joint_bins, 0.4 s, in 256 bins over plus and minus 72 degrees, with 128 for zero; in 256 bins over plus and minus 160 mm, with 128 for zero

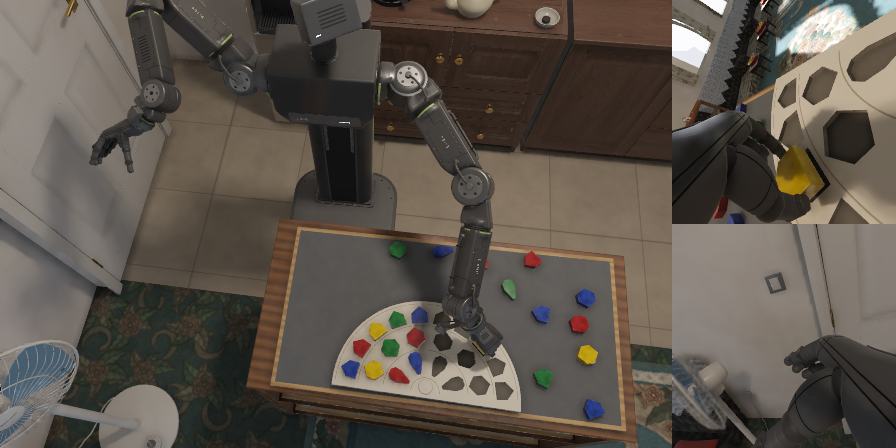R joints 30 139 -21 140 -117 63 -9, 395 -458 468, 84 -10 -53, -15 -99 -6, 81, tips 13 -10 103, 18 89 104, 3 90 105, -11 90 102, -24 88 86. L joints 78 41 -113 49 58 -55 71, 619 484 57, -18 19 -96, -72 -69 0, 26, tips 12 -12 104, 13 -64 105, 5 -38 53, -9 -35 47, -18 -35 43. Torso joints 767. Base. Camera 976 200 1570, -40 -10 -91, -13 99 -5

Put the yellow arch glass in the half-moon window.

128 128 128 128 128 128 128 255 128 128 128 128 128 128 128 128 128 128 128 128 128 128 128 126 126 128 125 128 129 127 34 128 128 128 128 128 128 128 128 128 128 128 128 128 128 128 128 128 128 128
